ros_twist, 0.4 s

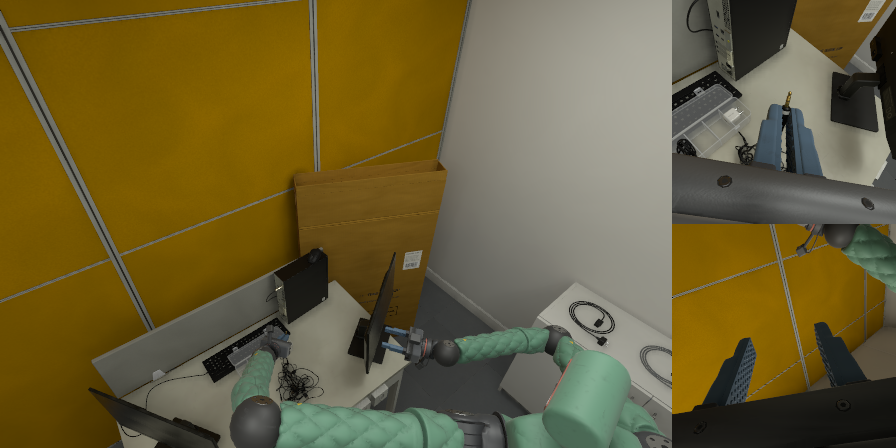R 421 448 551, 14 99 3, -99 14 0, 55. L 483 849 378, 83 -12 -54, -15 -99 0, 6. Camera -384 524 1702, 77 11 -63, 14 -99 1

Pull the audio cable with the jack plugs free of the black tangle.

right_twist: {linear: {x: 0.001, y: -0.002, z: 0.000}, angular: {x: 0.00, y: 0.00, z: 0.00}}
right_gripper: {position: 0.055}
left_twist: {linear: {x: 0.015, y: 0.003, z: 0.137}, angular: {x: -0.04, y: -0.17, z: -0.24}}
left_gripper: {position: 0.000}
